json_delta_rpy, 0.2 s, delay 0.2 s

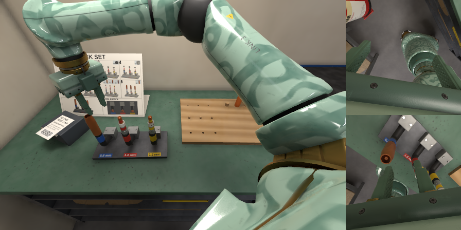R 554 -83 235, -1 -1 -100, 25 -97 1, 37. L 383 291 298, 0 0 -100, 0 -100 0, 110. Base. Head -40 44. Camera 156 -52 512, 55 -46 -69, -64 -77 0

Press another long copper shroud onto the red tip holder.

{"right": {"position": {"x": -13.3, "y": -44.4, "z": -6.1}, "rotation": {"roll": 0.1, "pitch": -0.4, "yaw": -1.6}}}
